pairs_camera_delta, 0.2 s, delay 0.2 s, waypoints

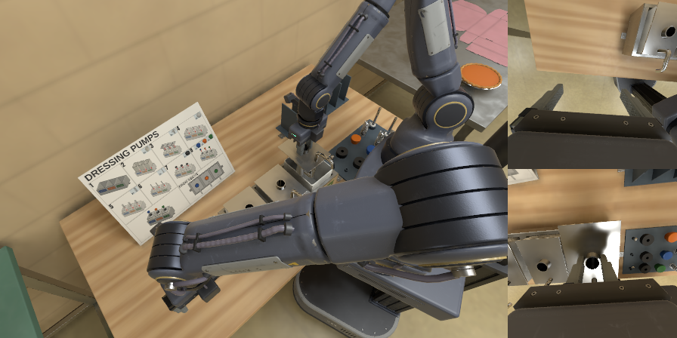R 159 -66 885, 5 56 83, 76 -56 33, 30. L -94 236 573, 5 55 84, 76 -56 32, 110. Base. Camera 906, -5 -55 -83

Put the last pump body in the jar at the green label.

R: position x=+15 y=+26 z=+9 rotation rx=+0.3 ry=+0.2 rz=-0.1 grip=-14 | L: position x=+0 y=-1 z=+0 rotation rx=-0.2 ry=-0.5 rz=-0.3
